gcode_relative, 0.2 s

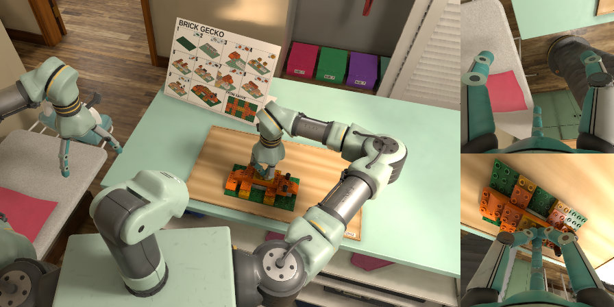R 463 -276 80, 2 -1 -100, -35 -94 0, 0, tips 0 -6 145, 5 3 145, -6 2 146. L 449 219 235, 0 0 -100, 0 -100 0, 142, tips 0 82 147, 71 -41 147, -71 -41 147. Base. Camera -209 -106 970, 65 -6 -76, -7 -100 2

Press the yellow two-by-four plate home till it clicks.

T1 G91 G1 X0.4 Y0.0 Z-0.2 A0.0 B0.0 C0.0 S33.6
T2 G91 G1 X0.5 Y0.0 Z-0.2
